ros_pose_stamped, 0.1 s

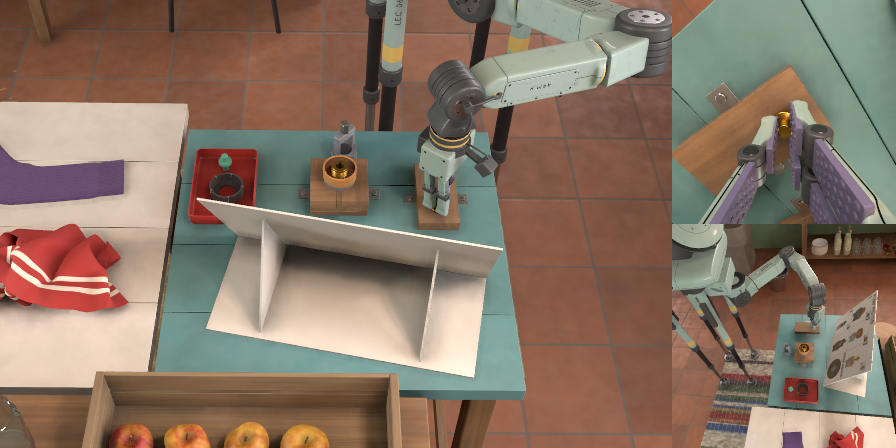R 646 -157 45, 0 0 -100, 74 -68 0, 9. Camera 1653 -476 1225, -63 9 -77, 12 99 1
pose: {position: {x: 0.6461, y: -0.1567, z: 0.0452}, orientation: {x: 0.915, y: 0.402, z: -0.001, w: 0.000}}
gripper: {position: 0.0091}

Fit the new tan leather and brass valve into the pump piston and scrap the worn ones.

pose: {position: {x: 0.6462, y: -0.1577, z: 0.0642}, orientation: {x: 0.915, y: 0.403, z: 0.000, w: 0.000}}
gripper: {position: 0.0061}
